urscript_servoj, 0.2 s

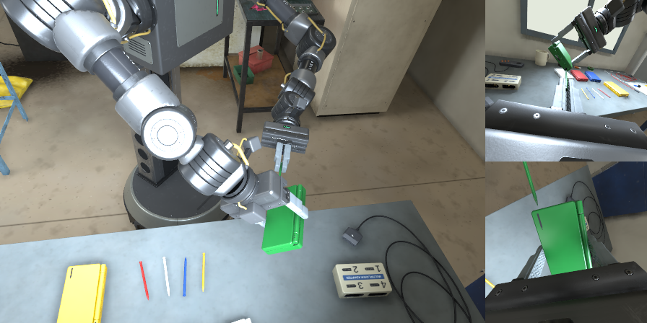R joints -45 138 10 89 4 24 -147, 663 -401 176, 52 43 -73, 68 31 67, 75. L joints 69 -1 -93 79 12 -14 -111, 584 -266 149, 42 -91 0, -91 -42 0, 4. Torso joints 684. Camera 771 -770 726, -33 59 -74, 82 57 8
servoj([-0.7875, 2.4082, 0.1690, 1.5568, 0.0754, 0.4232, -2.5712]) # right
rq_move(82) # right
servoj([1.1961, -0.0198, -1.6237, 1.3857, 0.2058, -0.2412, -1.9410]) # left
rq_move(245) # left
set_torso([0.684])

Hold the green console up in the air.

servoj([-0.7855, 2.4074, 0.1684, 1.5583, 0.0754, 0.4226, -2.5713]) # right
rq_move(105) # right
servoj([1.1956, -0.0405, -1.6213, 1.3493, 0.2099, -0.2234, -1.9419]) # left
rq_move(254) # left
